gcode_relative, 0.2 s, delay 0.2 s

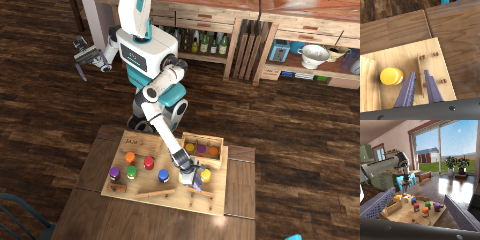R 337 -89 376, 31 95 -7, 92 -31 -25, 128. L 356 671 102, -18 36 -91, 89 45 0, 24. Base. Camera 849 941 1325, -47 -40 -79, -67 75 2

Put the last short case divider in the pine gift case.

T2 G91 G1 X-0.8 Y1.7 Z-20.1
